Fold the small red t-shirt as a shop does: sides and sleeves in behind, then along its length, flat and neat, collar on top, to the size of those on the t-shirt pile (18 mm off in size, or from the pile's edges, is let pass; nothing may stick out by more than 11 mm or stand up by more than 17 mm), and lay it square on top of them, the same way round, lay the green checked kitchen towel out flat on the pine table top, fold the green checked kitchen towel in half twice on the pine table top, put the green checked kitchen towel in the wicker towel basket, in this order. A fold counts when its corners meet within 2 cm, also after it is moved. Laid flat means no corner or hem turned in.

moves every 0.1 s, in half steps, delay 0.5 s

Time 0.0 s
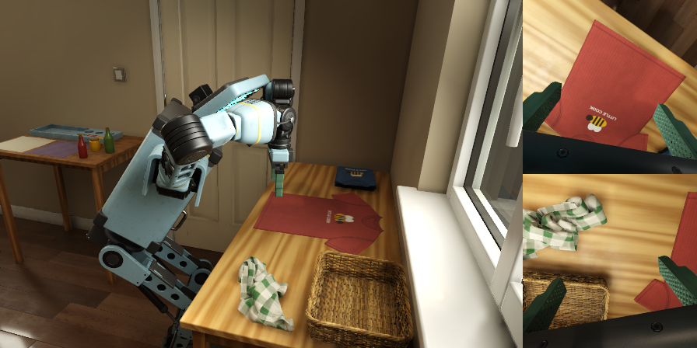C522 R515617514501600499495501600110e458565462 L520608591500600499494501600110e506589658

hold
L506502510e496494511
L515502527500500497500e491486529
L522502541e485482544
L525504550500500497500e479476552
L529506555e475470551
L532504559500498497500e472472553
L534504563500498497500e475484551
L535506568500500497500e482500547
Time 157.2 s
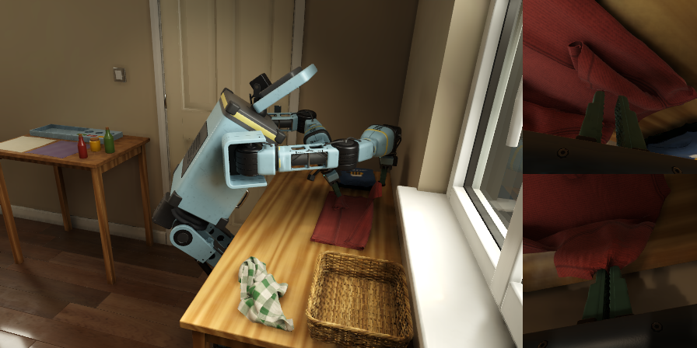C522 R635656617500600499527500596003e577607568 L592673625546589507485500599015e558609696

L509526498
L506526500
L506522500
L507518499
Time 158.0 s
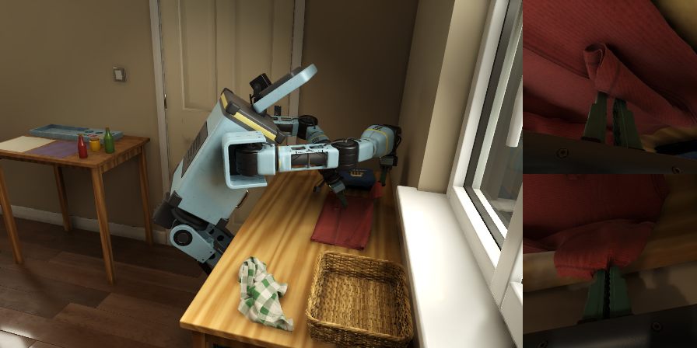C522 R635656617500600500527500596003e577607568 L598682621549587508484500599009e559615690

L520500504
L521500506e500494500
L524502506
L526500506
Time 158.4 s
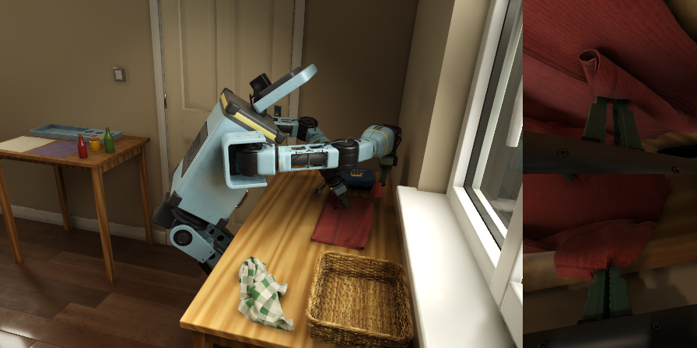C522 R635656617500600500527500596003e577607568 L601684622549587508484500599009e559616690

L528502508
L529502506
L529500506
L528500508
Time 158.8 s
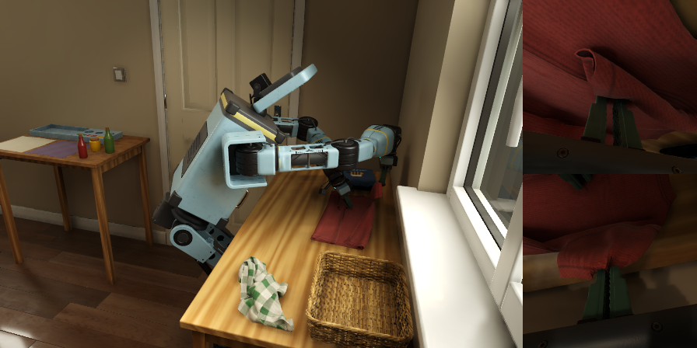C522 R635656617500600500527500596003e577606568 L606684623549587508484500599009e559616690

L526502509
L525502508
L521500506
L517502504
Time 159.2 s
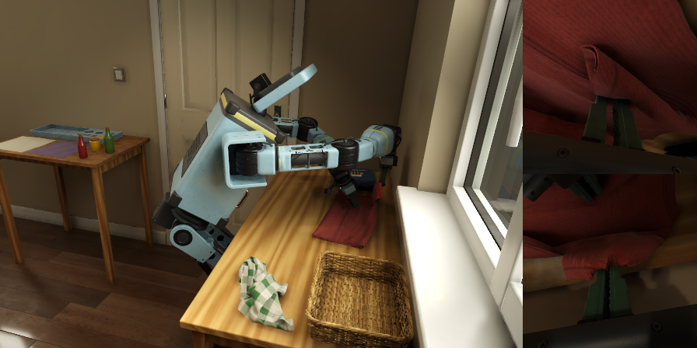C522 R635656617500600500527500596003e577607568 L613684625549587508484500599009e559616689

L513502502
L508500503
L504494502e502490499
L500484503
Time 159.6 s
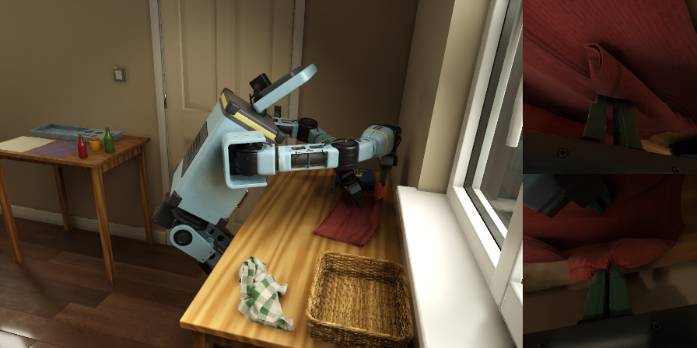C522 R635656617500600500527500596003e577607568 L618684626549587508484500599009e559617689

L496474501
L493466501
L491466502
L490468503500500500504
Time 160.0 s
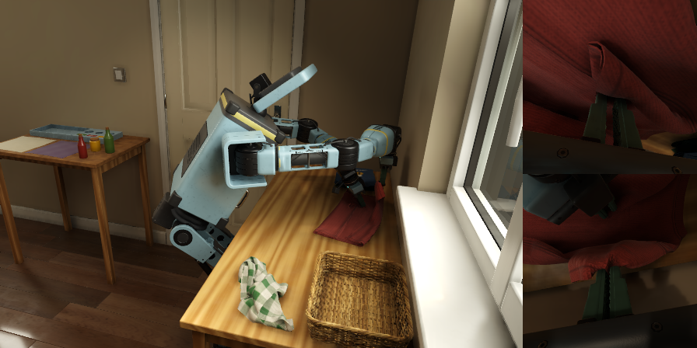C522 R635656617500600499527500596003e577607568 L619683627549587508484500599009e559617689

L482472507500500503500
L472478514500504506505
L456480522501508510500e496478538
L444482530500512513504e492476552
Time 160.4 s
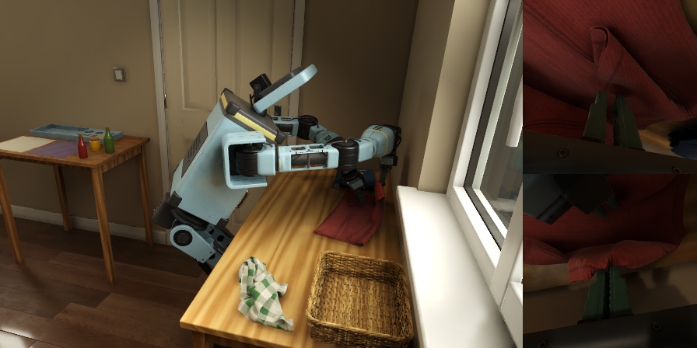C522 R635656617500600500527500596003e577607568 L617676627549587508484500599009e559613691

L432484535502514517500e489478557
L423484540500516521503
L417486542501518523500
L417488542501520523503
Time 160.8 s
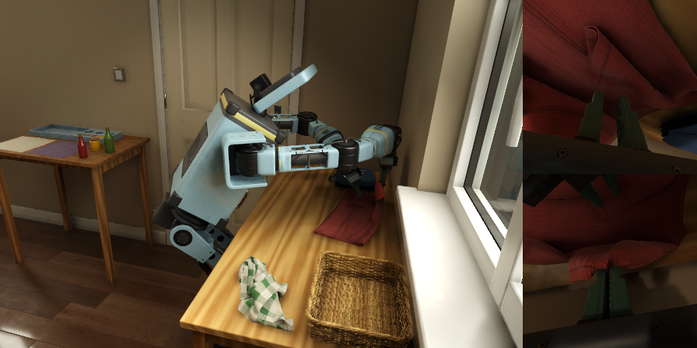C522 R635656617500600500527500596003e577607568 L611671630546589506487500599016e558609697

L420488539500520524500
L425488538500518524504e479490550
L437488534501516520500
L448490526502514517500
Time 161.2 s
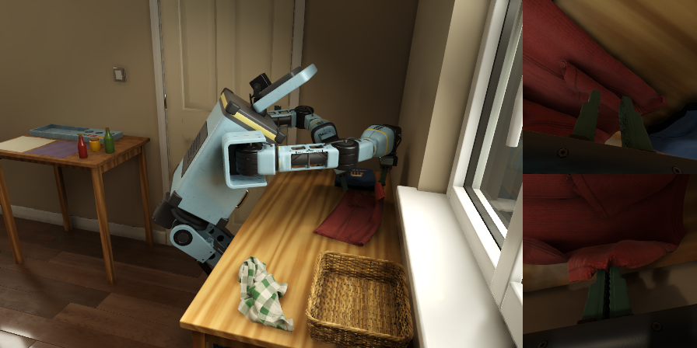C522 R635656617500600500527500596003e577607568 L592667639532595501502498600026e555605710

L472496514499510511500
L491500505
hold
hold
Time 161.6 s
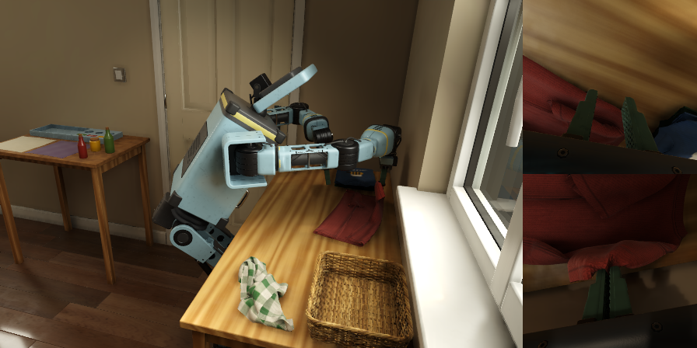C522 R635656617500600500527500596003e577607568 L579665647518598498514499599030e551603722

hold
hold
L507504481501504502509
L513506463503510503518
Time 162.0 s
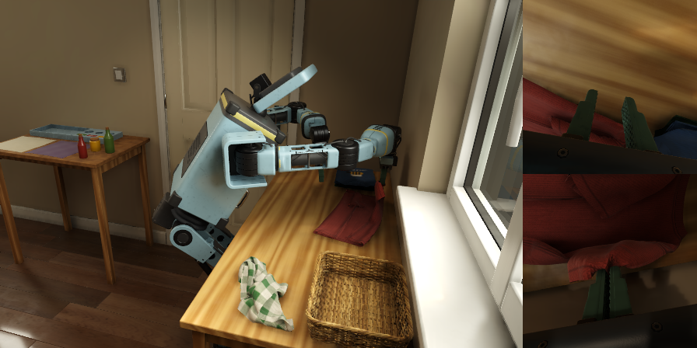C522 R635656617500600500527500596003e577607568 L575664648513599497519501598030e549603724

R502500499 L517508449502512506500
L520510438502514506510
L522510431502514506500e524504429
L524510427502514506509e522504421
L525510425502516506500e517508419
L525512425502516506510e513512415
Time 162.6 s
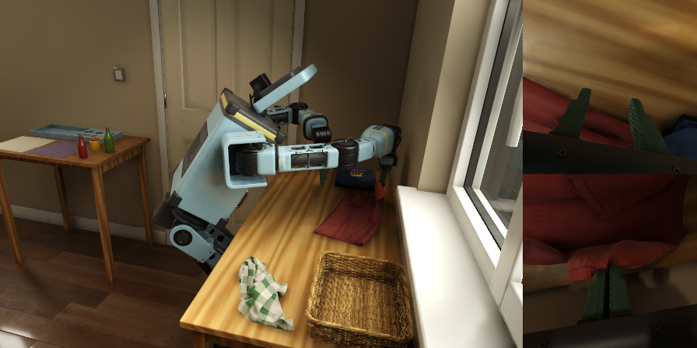C522 R635656617500600499527500596003e577607568 L577665643511599498523500597048e553605717

L524514429501514504500e509514418
L522514434501512504509e503514426
L520516443501510504500
L516516452500510503510
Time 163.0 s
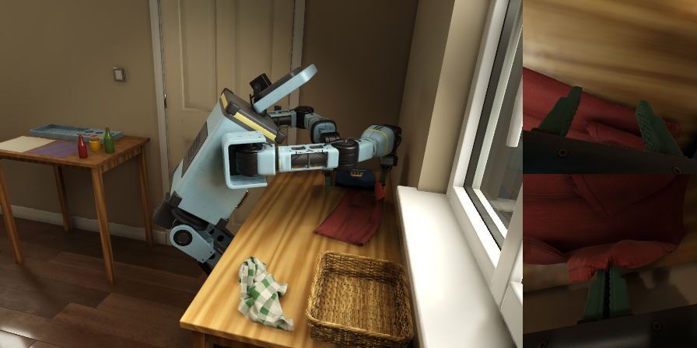C522 R635656617500600499527500596003e577607568 L582667628506600499534499594067e558606699

L513518465
L509518479500504500500
L505526490
L502534496
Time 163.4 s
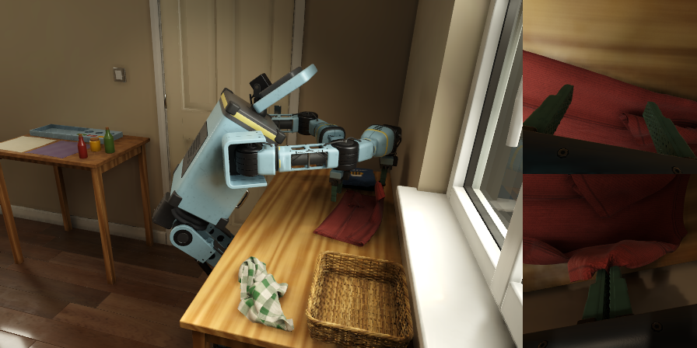C522 R635656617500600499527500596003e577607568 L587671611500600500544500590086e559610682

L500540500
L498542501
L500536500
L500526500
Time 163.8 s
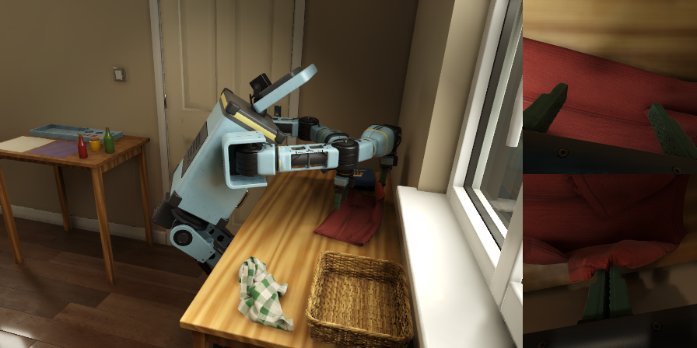C522 R635656617500600499527500596003e577607568 L589675606499600500548500588096e558613675

L498512501
R498502501 L496506501e501496502
L492506499500498500500
R497502503 L486506499
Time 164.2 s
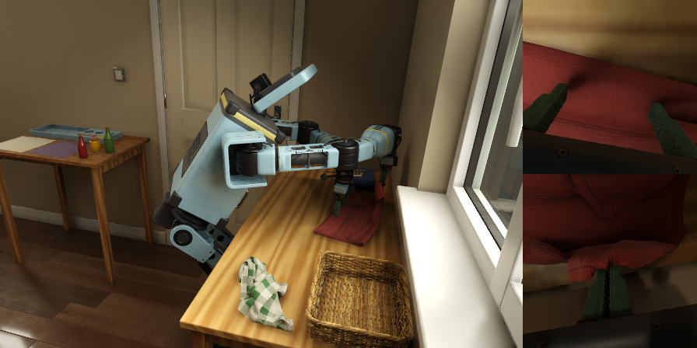C522 R635656617500600500527500596003e577607568 L589684605499600500548500588096e558618674

R494502502 L482506500501498502500
R493504504 L477506501501496502500
R493504504 L474506501501496502500
R492504507 L474506501501496502500
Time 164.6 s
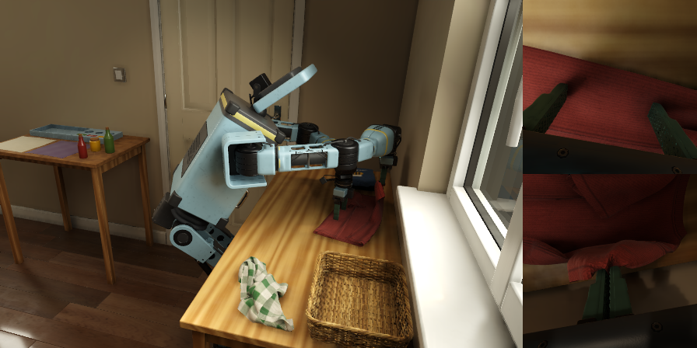C522 R635656617500600500527500596003e577607568 L589685605500600500547500588096e558618675

R491506505 L472506501501496502500
R490506506 L469506500500494500500
R490506506 L466506500500494500500
R490506506 L466506500501494502500
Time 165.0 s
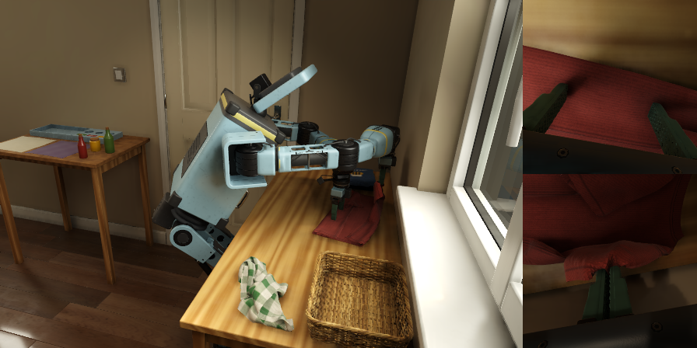C522 R633657618500600500527500596003e577607567 L585685605500600500545500589096e558618676

R490506506 L464506502501494502500e501496502
R490506506 L464506502501494502500
R488506508 L464506502500494503500
R488506508 L464506502500494503500
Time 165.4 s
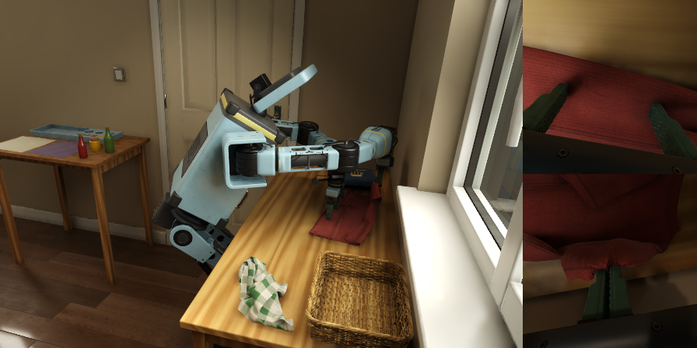C522 R631658620500600500527500596003e577608566 L580685605500600500541500591096e558618678

R490506506e500496497 L466506500501494502500
R491506505 L466506500501494502500
R491504505 L467506499501494502500
R491506505 L472506501501492502500
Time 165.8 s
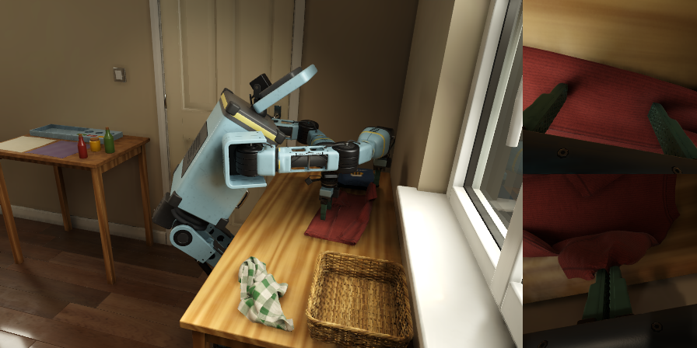C522 R628659621500600500527500596003e577609565 L572685605500600499537500593096e558617680

R491504505 L472506501501494502500
R493504504 L473506502501494502500
R494504505 L477506501
R495502504 L480506501501496502500
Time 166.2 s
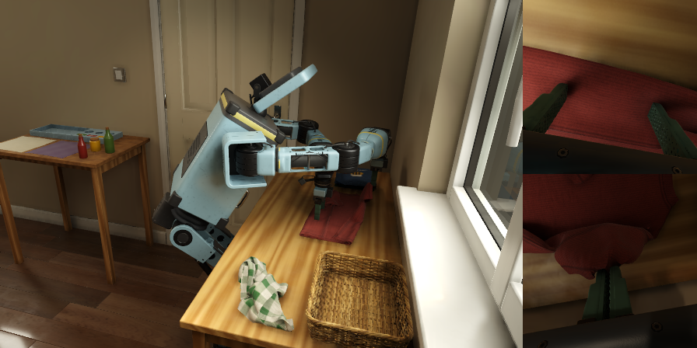C522 R626660623500600500527500596003e577609564 L566685605500600500533500594096e558617680

hold
hold
R500500500
hold
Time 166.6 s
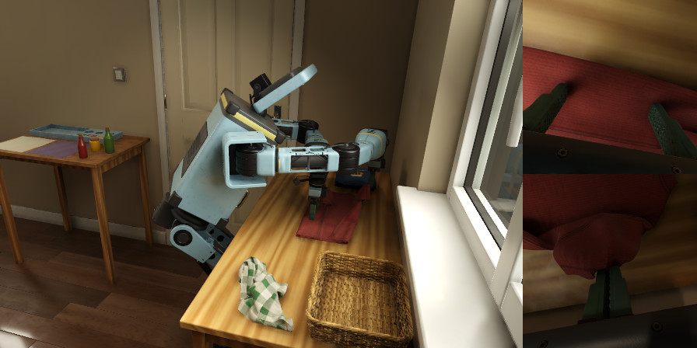C522 R624661624500600500527500596003e577609564 L560685605500600500528500596096e558617680

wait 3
L497492503501502502500
L498478504501506502500e501482504
L500472503500508500500e501478504
L503472503500508500496e501482507
L505482506500510500500e501490507
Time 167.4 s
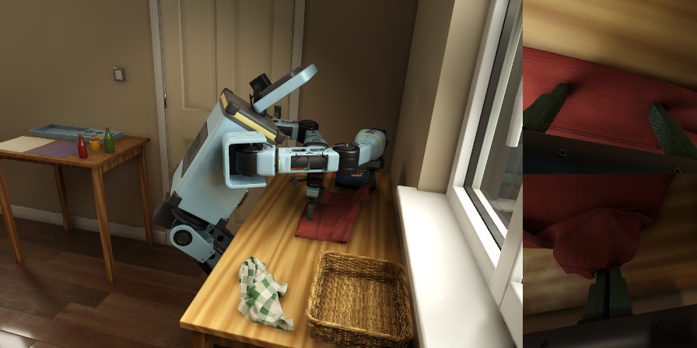C522 R624661624500600500527500596003e577609564 L559685605500600500527500596096e558617680

L506494510500512500494e501496510
R500500500 L507498515500516500500e500498513
L510498518500520500496e500498516
L513500521500524500500e500498518
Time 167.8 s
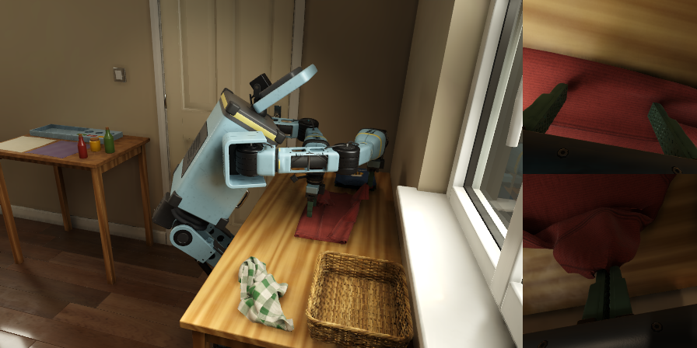C522 R624661624500600500527500596003e577609564 L559680605500600500532500595094e559614681

L512500524500528500496
L515500527500530500500
L516500528500530500496
L518500530500532500500
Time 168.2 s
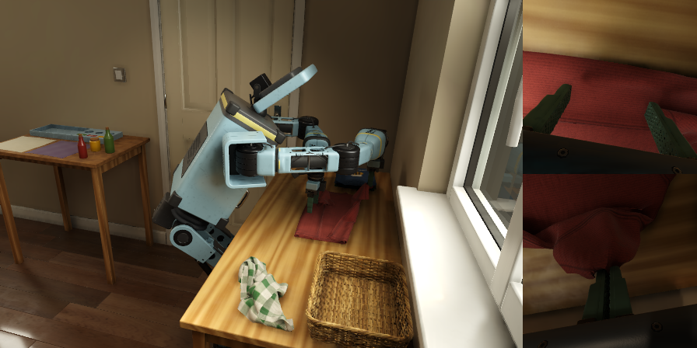C522 R624661624500600500527500596003e577609564 L561679608500600500541500591084e559613684

L518500530500534500496
L516500531501534502500
L515498529501534502496
L516498528500534500500
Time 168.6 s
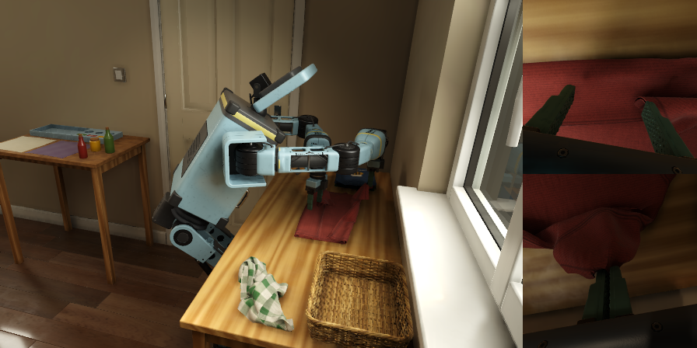C522 R624662624500600500527500596003e577609564 L564679614500600500562500578076e559613690

L516500528500534500497
L514500525500532500500e497492524
L512500524500530500496
L513500521500528500500
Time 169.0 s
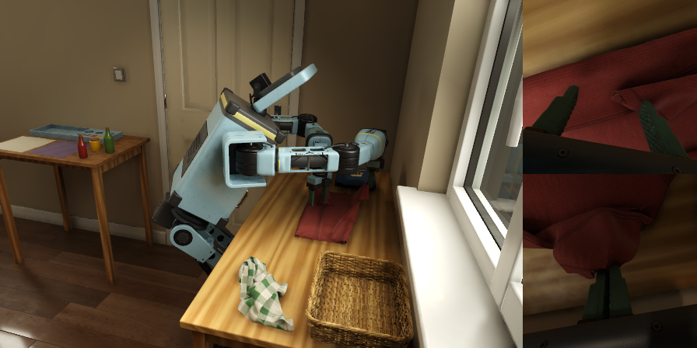C522 R624662624500600500527500596003e577609564 L567679620499600500579500562068e558613696

L509500516500524500500
L505500509500514500500
hold
hold
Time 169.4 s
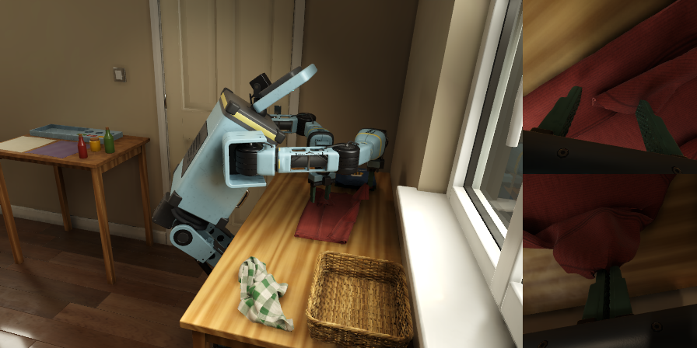C522 R624662624500600500527500596003e577609564 L571678627500600500593500537061e558612701

hold
L504508499500500500500
L507516499500502500503
L508520501
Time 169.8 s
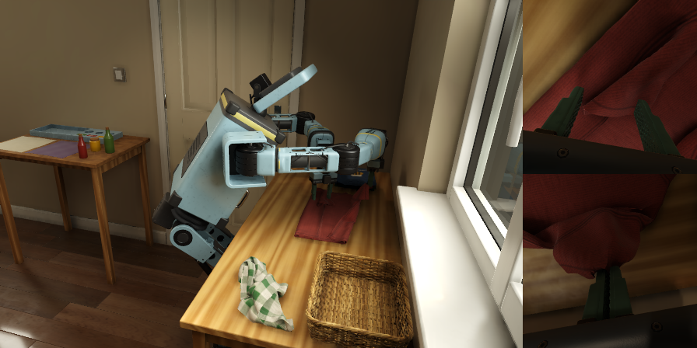C522 R624662624500600500527500596003e577609564 L572678629500600500596500526061e557612703

L506520500500502500500
L503518500
L502516499
L500514500
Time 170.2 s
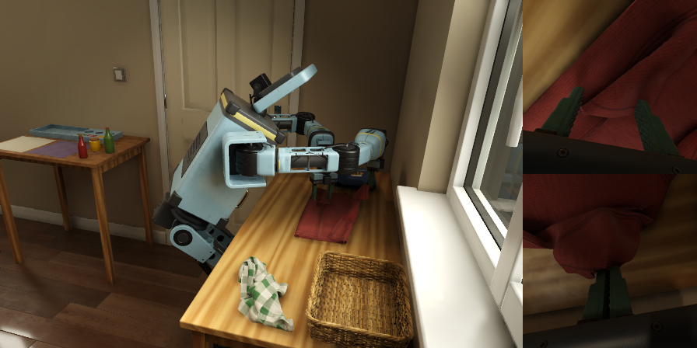C522 R624662624500600500527500596003e577609564 L573681629500600500597500526064e557613703

L500512500
hold
hold
hold
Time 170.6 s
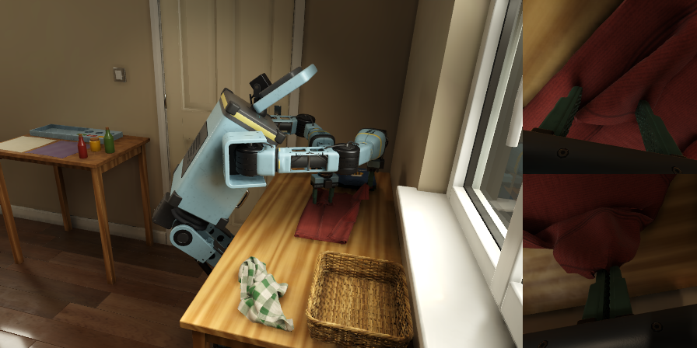C522 R624662624500600500527500596003e577609564 L574684629499600500597501525064e557615702

L500506500500500500505
L501506502
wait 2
L501506502500500500507
L504506502
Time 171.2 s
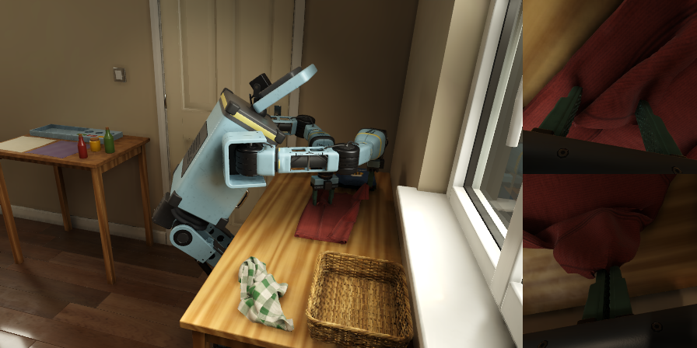C522 R624661624500600500527500596003e577609564 L574685629500600500597500525064e557616702

L507506502500500500506
L508506503
L508506503501500502506
L510506505
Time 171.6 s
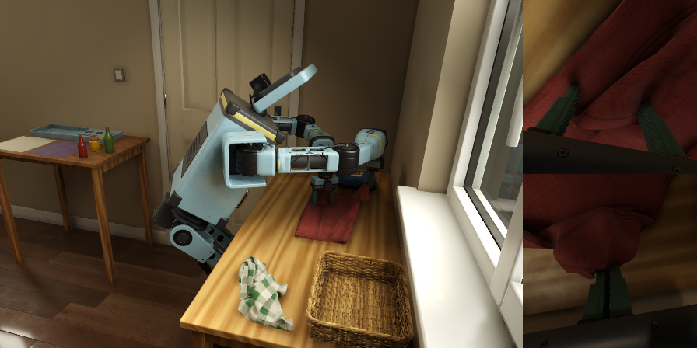C522 R624662624500600500527500596003e577609564 L575685629500600500597500525075e557616702

L510506502500500500507
L511506504
L510506505500500500506
L510506505
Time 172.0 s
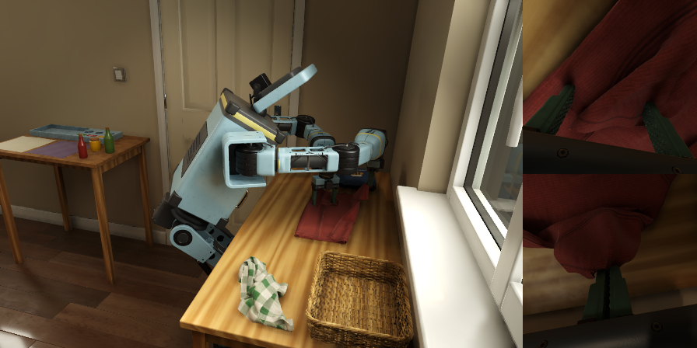C522 R624661624500600500527500596003e577609564 L576685629499600500597501525086e557616702

L508506503500500500506
L508506503e500496500
L507506502500498500507
hold
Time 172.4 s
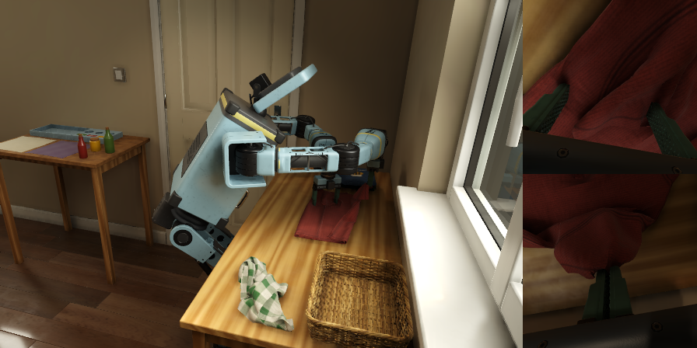C522 R624661624500600500527500596003e577609564 L578685630500600500597500525098e557616702

hold
hold
hold
hold
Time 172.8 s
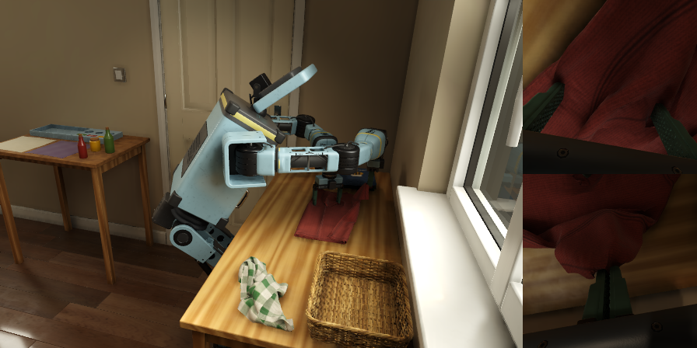C522 R624661624500600500527500596003e577609564 L579685630500600500597500525109e557616702

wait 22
L501496502
L501488502
L501480502
L500472500
L500474500
L500480500
L500488500
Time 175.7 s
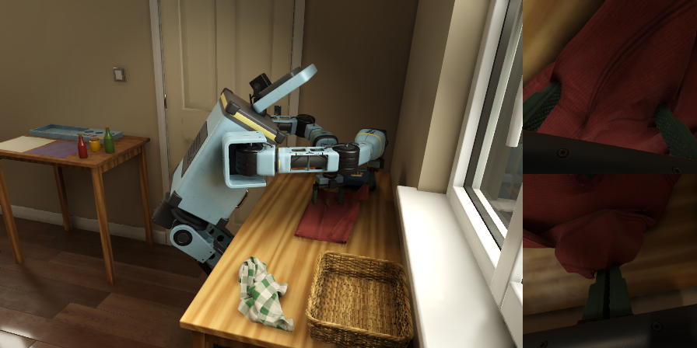C522 R624662624500600500527500596003e577609564 L580684630500600500597500525110e557615702

hold
hold
hold
hold
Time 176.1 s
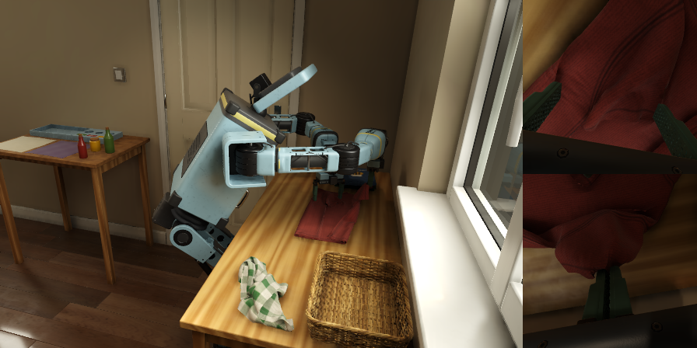C522 R624661624500600500527500596003e577609564 L580679630500600500597500525110e557612703

L501504492500500500482
L501506486500500500464
L500508484
L500512487502502499500
L501516492
L500518497
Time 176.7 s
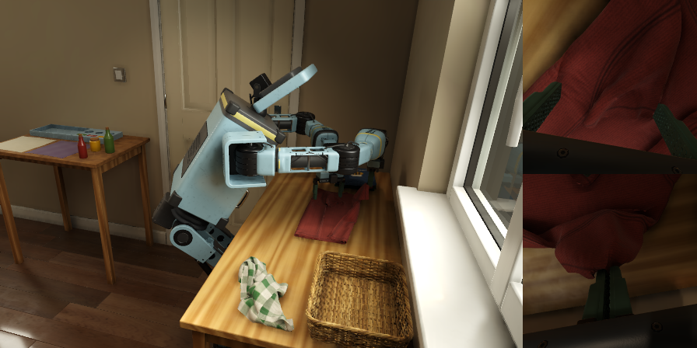C522 R624661624500600500527500596003e577609564 L580678630500600500597500525109e557612702

L500518500
L500518500
L499516498
L500512500e500500500
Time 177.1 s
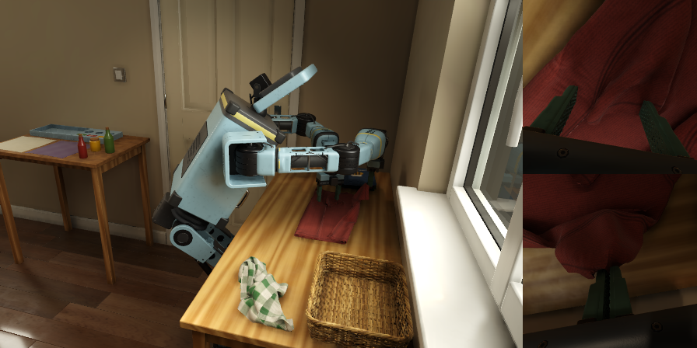C522 R624662624500600500527500596003e577609564 L580681627500600501597500525074e558614699

L500508500
hold
hold
hold
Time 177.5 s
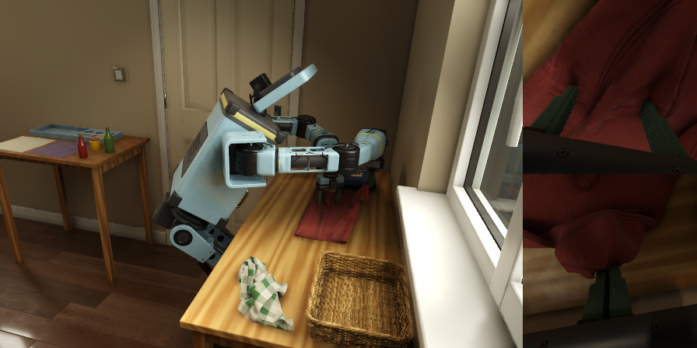C522 R624662624500600500527500596003e577609564 L580685627500600500597500525074e558616699

L501506502500500500505
L501506502500500500510
L504504502
L505504503500500500505
L507506502
